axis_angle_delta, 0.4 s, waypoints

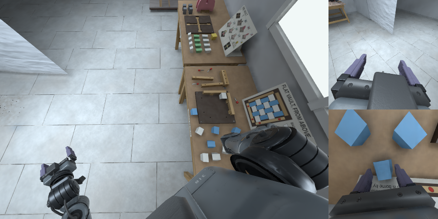R -117 -655 43, 0 1 -100, 94 -35 0, 63. L 485 391 356, 86 25 -44, 20 -97 -17, 94. Base. Head -36 69. Camera 205 -33 926, 29 -21 -93, -59 -81 0

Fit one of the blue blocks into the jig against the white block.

right position: 0.0 -0.1 -1.3; rotation: -0.96 -0.23 -0.12 0.5; gripper: 2.3
left position: 0.0 0.0 0.0
base: 0.0 0.0 0.0
